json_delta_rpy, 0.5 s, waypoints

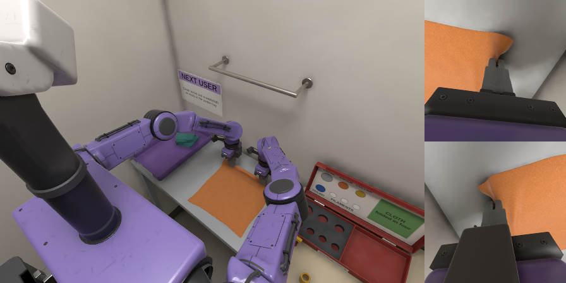R 617 -57 829, -2 0 -100, -100 5 2, 3. L 626 115 830, -2 0 -100, 100 -5 -2, 2. Base. Camera 34 -278 1638, 56 48 -68, 60 -80 -7

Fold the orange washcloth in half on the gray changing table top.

{"right": {"position": {"x": -4.9, "y": 0.0, "z": 7.7}, "rotation": {"roll": -0.1, "pitch": 0.0, "yaw": 0.0}}, "left": {"position": {"x": -4.5, "y": -0.7, "z": 7.3}, "rotation": {"roll": 0.0, "pitch": 0.2, "yaw": -0.1}, "grip": 0.01}, "base": {"forward": 0.2, "left": 0.0, "turn_left": 0.0}}
